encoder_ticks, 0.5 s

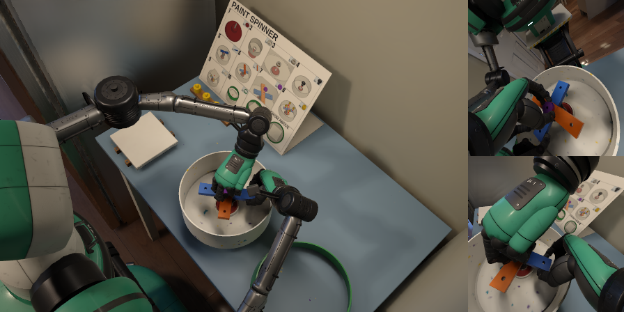R joints 38 23 -17 96 70 -91 -5, 490 -90 116, -33 33 -88, 70 71 0, 14, tips 15 26 124, 15 65 125, 7 45 63, -10 43 56, -22 42 50. L joints 95 2 -91 55 123 -104 -111, 447 -46 141, 1 1 -100, 98 20 2, 20, tips 17 -29 124, 24 -63 125, 6 -65 125, -10 -41 57, -22 -41 52. Torso joints 278. Base. Camera 131 -439 1096, 35 40 -85, 77 -64 1
2485,2314,1853,3140,2841,1016,1996,14,15,26,124,15,65,125,7,45,63,-10,43,56,-22,42,50,3124,2071,1010,2675,3451,866,782,20,17,-29,124,24,-63,125,6,-65,125,-10,-41,57,-22,-41,52,278,0,0,2048

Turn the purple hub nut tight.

2483,2314,1853,3141,2841,1018,1995,1,16,46,118,18,46,119,7,45,63,-10,43,56,-22,42,50,3147,1959,960,2567,3395,732,499,5,14,-47,118,23,-55,122,6,-57,122,-11,-42,57,-21,-41,51,278,0,0,2048
